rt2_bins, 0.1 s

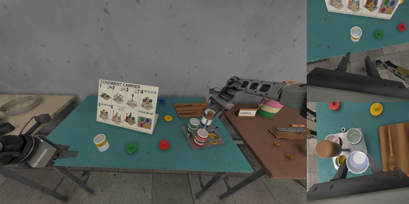R 485 -449 132, 1 36 -93, 100 -5 -1, 55. L 387 240 182, 37 -29 -89, -61 -79 0, 44. Base. Camera 125 -20 557, 78 -18 -60, -23 -97 0

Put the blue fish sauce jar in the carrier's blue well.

0 128 128 122 128 128 128 140 128 128 128 128 128 128 153 128 128 128
